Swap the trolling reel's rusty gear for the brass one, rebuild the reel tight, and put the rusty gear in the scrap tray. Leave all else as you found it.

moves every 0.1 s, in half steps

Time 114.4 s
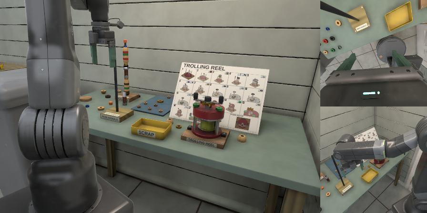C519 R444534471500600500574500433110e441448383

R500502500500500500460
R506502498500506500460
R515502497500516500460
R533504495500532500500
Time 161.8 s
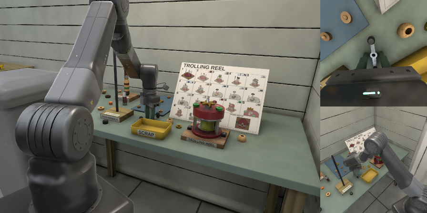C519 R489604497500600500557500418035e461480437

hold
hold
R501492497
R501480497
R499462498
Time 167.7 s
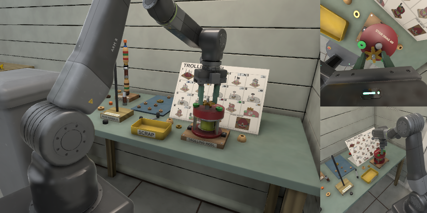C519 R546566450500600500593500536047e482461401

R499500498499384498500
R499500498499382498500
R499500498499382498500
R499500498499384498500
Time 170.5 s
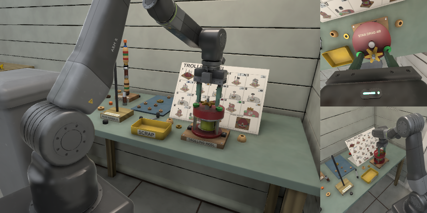C519 R546565450500600500578500437063e482461401

R499500498500616500500
R498500501500618500500
R498502501500618500500
R499502498500616500500
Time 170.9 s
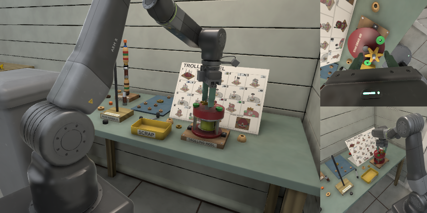C519 R546565450500600500501500400063e482461401

R499502498502616499500
R499500498502616499500
R500500500500616500500
R500502500500616500500
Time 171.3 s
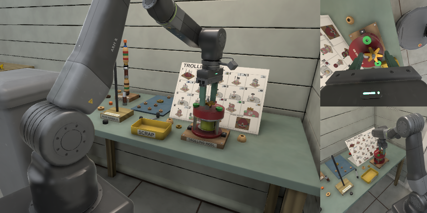C519 R546565450500600500424500435063e482461401

R500502500500616500500
R499500498502618499500
R499502498502618499500
R499502498500608500460
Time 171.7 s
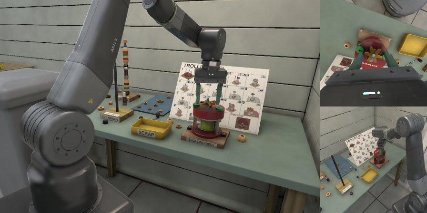C519 R546565450500600500400500507063e482461401

R500502500500570500460
R500500500500530500460
R499500498500510500500
R499500498500498500490
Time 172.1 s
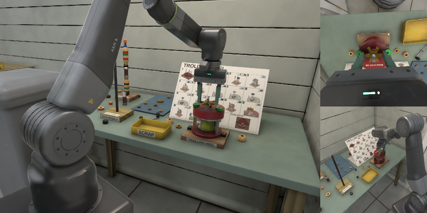C519 R546565450500600500408500539054e482461401

R499500498500454500490
R499500498500408500490
R499500498500388500500
R499500498500384500500
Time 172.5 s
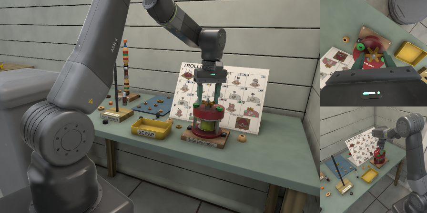C519 R546565450500600500401500484054e482461401

R499500498500382500500
R499500498500382500500
R499500498500382500500
R499500498500382500500
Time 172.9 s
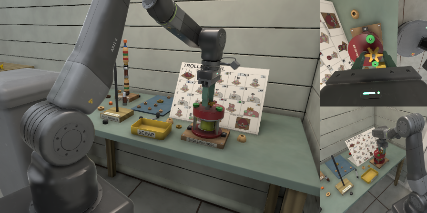C519 R546565450500600500460501408054e482460401

R500500500500382500500
R500500500500382500500
R500500500500382500500
R500500500499382498500
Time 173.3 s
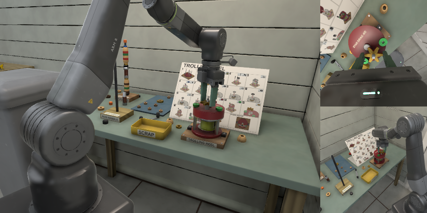C519 R546565450500600501546501411054e482460401

R500500500499382498500
R500500500499382498500
R500500500499382498500
R500500500499382498500
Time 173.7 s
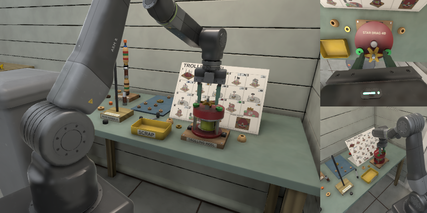C519 R546565450500600500595500468054e482461401

R500500500499382498500
R500500500499382498500
R500500500499382498500
R498500501500382500500
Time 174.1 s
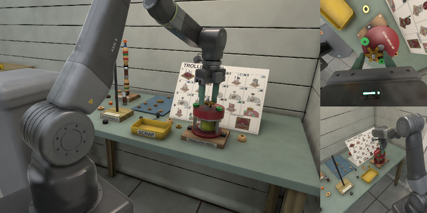C519 R546565450500600500578500563054e482461401

R498500501502382499500
R498500501502382499500
R498500501500382500500
R497500499500382500500
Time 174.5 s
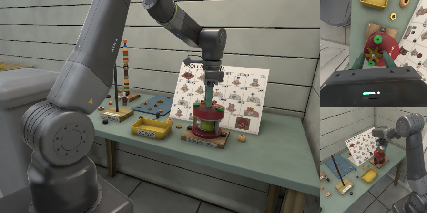C519 R546565450500600500501500600054e482461401

R497500499500382500500
R497500499500392500510
R499500498500432500500
hold
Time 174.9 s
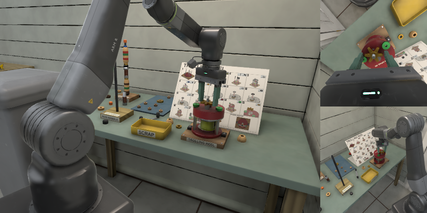C519 R546565450500600500441500581064e482461401

R499500498500496500500
hold
hold
R499502498500550500500
R500502500500600500500
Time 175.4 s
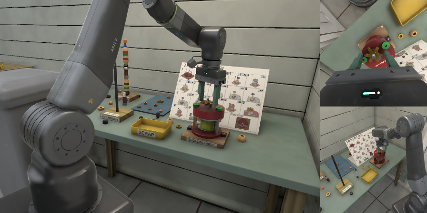C519 R546565450500600500453500588064e482460401

R500502500500616500500
R497502499500618500500
R497502499500618500500
R499500498502618499500
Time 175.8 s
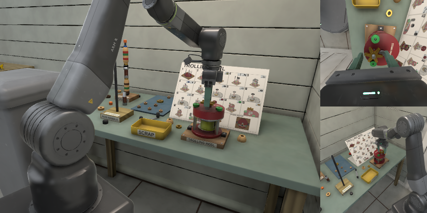C519 R546565450500600500539500592064e482461401

R500500500502618499500
R499502498500618500500
R500502500500618500500
R500502500500618500500
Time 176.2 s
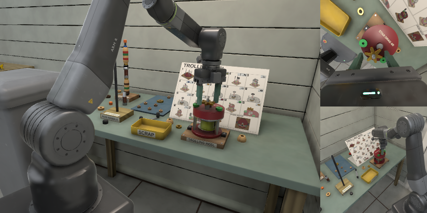C519 R546565450500600500592500539064e482460401

R499500498500618500500
R499502498500618500500
R499502498500618500500
R500502500502618499500
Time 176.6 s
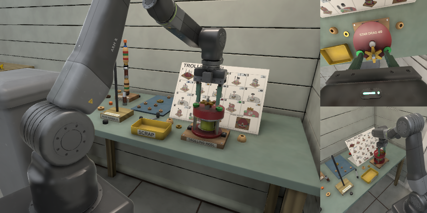C519 R546565450500600500582500443064e482461401

R500500500502618499500
R499500498501618502500
R499500498501618502500
R499502498500618500500
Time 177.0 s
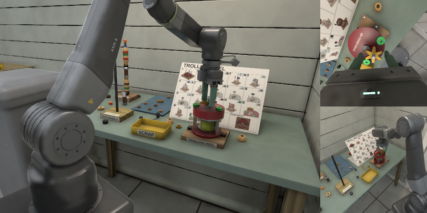C519 R546565450500600500508500400064e482461401

R497502499500618500500
R498502501500618500500
R500500500500618500500
R499502498500618500500
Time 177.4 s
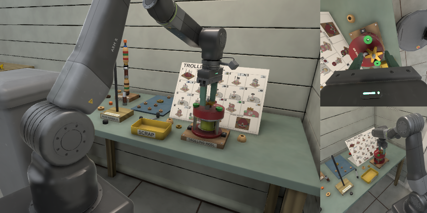C519 R546565450500600500435500424064e482461401

R499502498502618499500
R499502498502618499500
R500500500500618500500
R500500500500610500460
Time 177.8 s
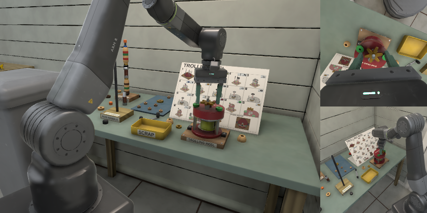C519 R546565450500600500401500513064e482461401

R500502500500570500460
R499502498500530500460
R499502498500510500500
R499500498500498500460
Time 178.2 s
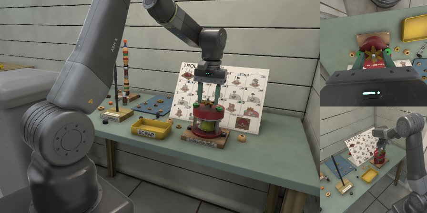C519 R546565450500600500411500545048e482461401

R500500500500454500490
R500500500500406500490
R500500500500384500490
R500500500500382500500
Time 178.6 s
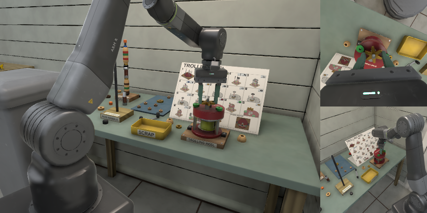C519 R546565450500600500401500490048e482461401

R499500498500382500500
R499500498500380500500
R499500498500380500500
R500500500500382500500
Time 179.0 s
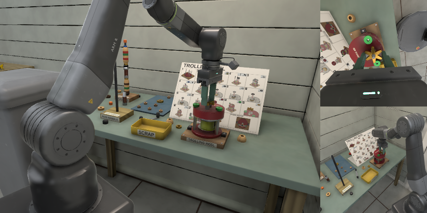C519 R546565450500600500446500416048e482460401

R500500500500382500500
R500500500500380500500
R500500500500380500500
R499500498500380500500
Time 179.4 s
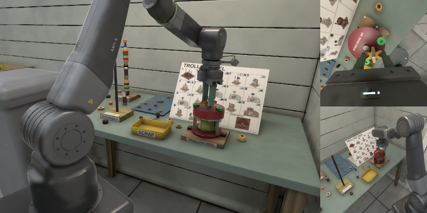C519 R546565450500600500532500405047e482461401

R499500498500380500500
R499500498500382500500
R500500500500382500500
R500500500500380500500
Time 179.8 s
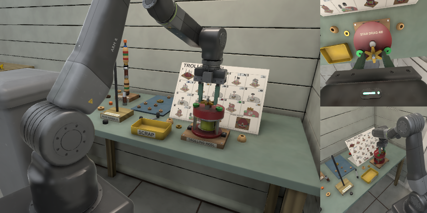C519 R546565450500600500594500465047e482461401

R500500500500380500500
R500500500499382498500
R500500500499382498500
R499500498500380500500
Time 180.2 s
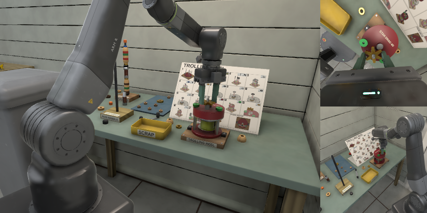C519 R546565450500600500586500551047e482461401

R499500498500380500500
R499500498499380498500
R500500500500380500500
R500500500500382500500
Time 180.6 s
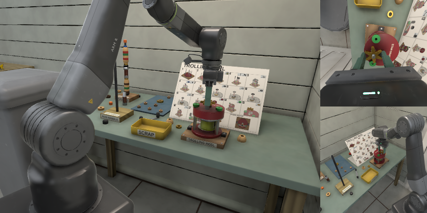C519 R546565450500600500513500599047e482461401

R500500500500382500500
R500500500500388500516
R500500500500430500500
R500500500500476500500
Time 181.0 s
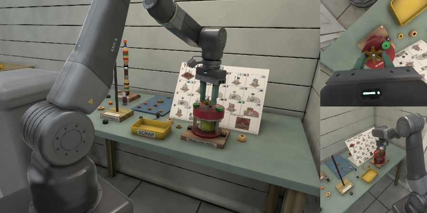C519 R546565450500600500442500582047e482461401

R499500498500496500500
hold
hold
hold
hold
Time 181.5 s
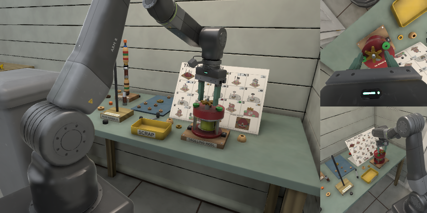C519 R546564450500600500441500581063e482460401

R500502500500550500500
R500502500500598500500
R497502499500614500500
R497500499500616500500
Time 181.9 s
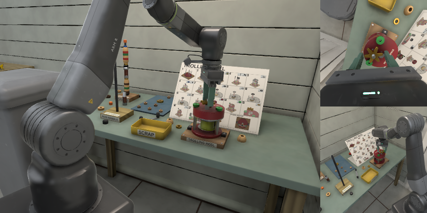C519 R546565450500600500505500600063e482461401

R500500500500618500500
R500502500500616500500
R499502498500616500500
R499502498500616500500
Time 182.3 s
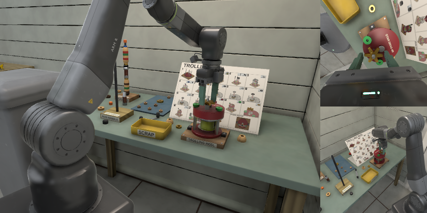C519 R546565450500600500580500560063e482460401

R499500498500616500500
R499502498500618500500
R500500500500618500500
R500500500500616500500
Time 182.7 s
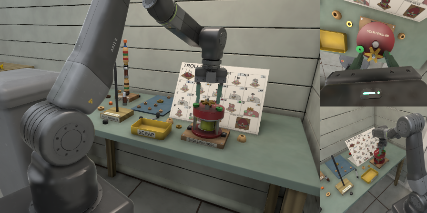C519 R546564450500600500597500476063e482460401

R500502500500616500500
R499502498500616500500
R499502498500616500500
R499500498500616500500
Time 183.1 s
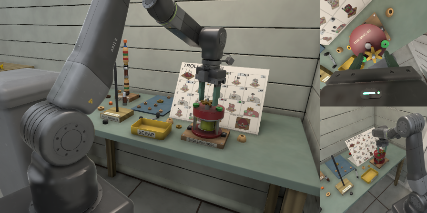C519 R546565450500600500544500410063e482460401

R498502501500618500500
R498502501500618500500
R499502498500616500500
R499500498502616499500
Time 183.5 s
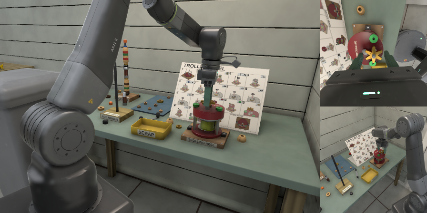C519 R546565450500600500458500409063e482461401

R499500498502616499500
R500500500500616500500
R500502500500616500500
R499502498500618500500
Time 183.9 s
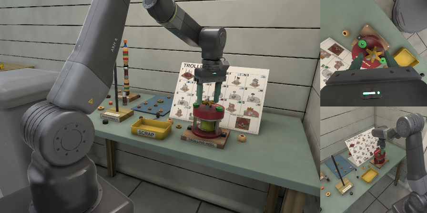C519 R546565450500600500404500474063e482461401

R499502498502618499500
R500500500502608499460
R499500498500570500460
R499502498500530500460
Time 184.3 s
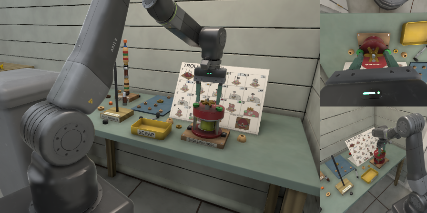C519 R546564450500600500407500537062e482460401

R500502500500510500500
R500502500500498500460
R500502500500454500490
R500502500500408500490
